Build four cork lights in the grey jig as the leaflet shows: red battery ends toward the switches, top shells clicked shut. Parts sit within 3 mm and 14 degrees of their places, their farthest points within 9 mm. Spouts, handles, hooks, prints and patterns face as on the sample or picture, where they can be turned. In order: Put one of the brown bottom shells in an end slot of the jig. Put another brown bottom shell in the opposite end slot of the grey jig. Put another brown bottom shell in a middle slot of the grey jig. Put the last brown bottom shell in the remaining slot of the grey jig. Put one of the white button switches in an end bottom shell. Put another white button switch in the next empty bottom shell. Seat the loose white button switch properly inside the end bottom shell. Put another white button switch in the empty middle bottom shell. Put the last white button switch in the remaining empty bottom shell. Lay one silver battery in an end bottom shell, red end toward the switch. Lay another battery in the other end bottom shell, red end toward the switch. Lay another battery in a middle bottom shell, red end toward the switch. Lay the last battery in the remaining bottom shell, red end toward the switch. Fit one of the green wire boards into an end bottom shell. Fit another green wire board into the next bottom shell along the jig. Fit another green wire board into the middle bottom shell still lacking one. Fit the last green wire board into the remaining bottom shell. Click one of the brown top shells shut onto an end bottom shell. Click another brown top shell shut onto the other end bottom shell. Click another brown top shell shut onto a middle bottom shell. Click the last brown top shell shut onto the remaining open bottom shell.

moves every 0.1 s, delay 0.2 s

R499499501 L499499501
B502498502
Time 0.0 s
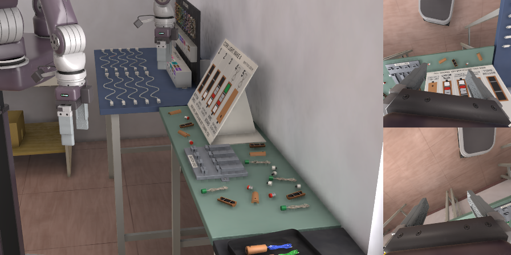C521 R432620557501600500513500599094e403507588 L478616708501600500514500599094e432506712

B509492507
B518485513
B526477520
B534471526
B541466531
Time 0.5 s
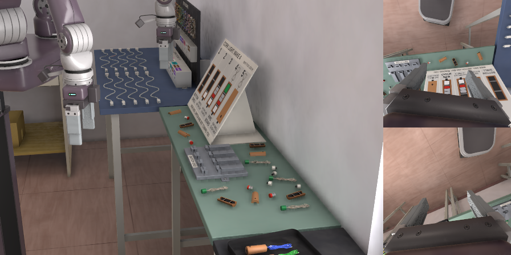C521 R441620554501600499510501600094e412507583 L481615706501600500510500599094e436506708

B546462534
B549459537
B551457539
B551457539
B549459538
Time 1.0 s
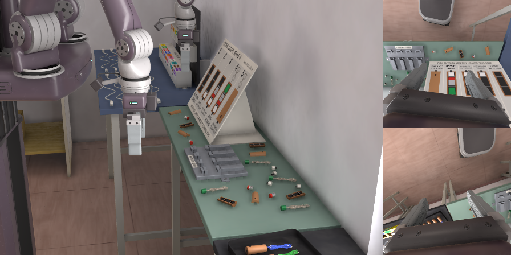C521 R479620542501600500497500600094e445507567 L499615698500600500497500600094e453506695

B546461535
B542465532
B536470527
B528476521
B520483515
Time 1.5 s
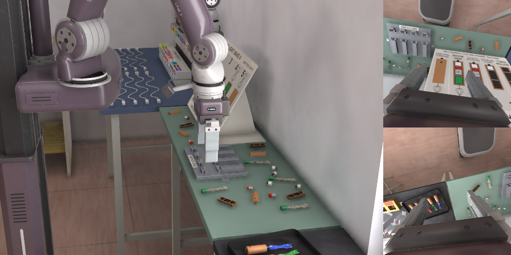C521 R516621535500600500484500599094e479507557 L517616692500600500485500599094e471506684

B511490509
hold
hold
hold
hold
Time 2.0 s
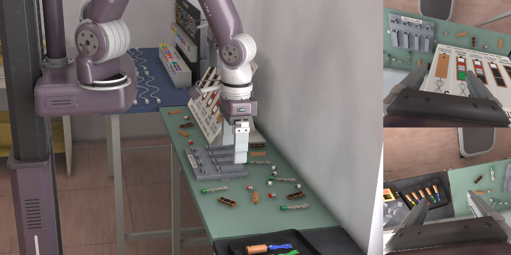C521 R524620535501600500481500598094e487507555 L520615692500600500482500598094e475505682

hold
hold
hold
hold
R498499501500500500460 L498500501500500500460
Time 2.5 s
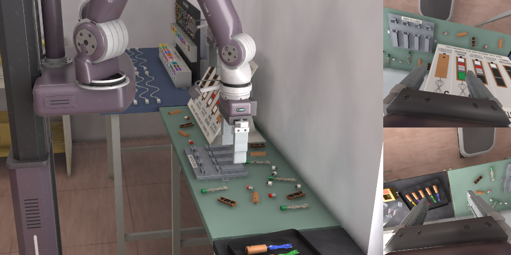C521 R525620535500600500481500598094e488507555 L521616692500600500482500598094e476506682

R501500503500500500460 L497503503500499500460
R509501511500498500460 L491506510500496500460
R517502522500496500480 L483508518500492500480
R526502534500494500500 L473509529500488500500
R533502544500493500500 L465509537500485500500
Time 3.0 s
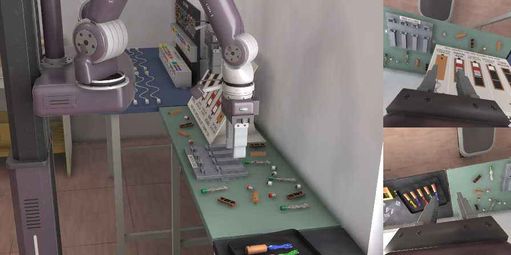C521 R528621539500600500478500598034e490508557 L517618695500600500476500597034e475506684

R536502549500492500500 L461509541500484500500
R538502549500492499500 L462509540500485500500
R539502549501492499500 L467507534500489500500
R539502549501492499500 L475505526501493500500
R539502548501493499500 L485503515501496500500
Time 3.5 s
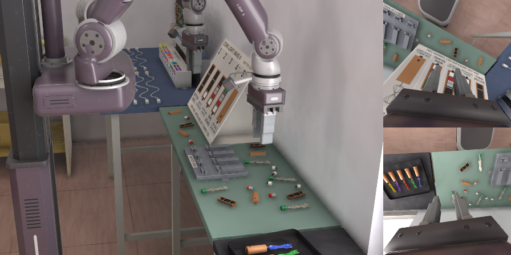C521 R548623564500600499465501594034e502514570 L499623715501600499452501588034e468506696

R538502547501493500500 L493501506
R532502540501494500500
R524502530500496499500
R514500517
R505499507
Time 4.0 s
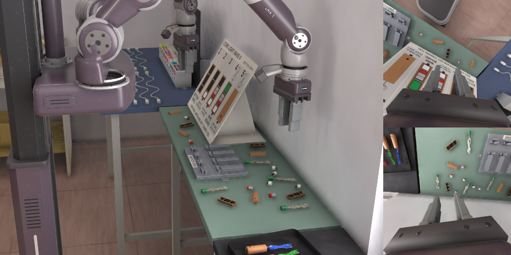C521 R566624587499600499455500589034e511524583 L495624719501600500449500586034e466506699

hold
hold
hold
hold
hold
hold
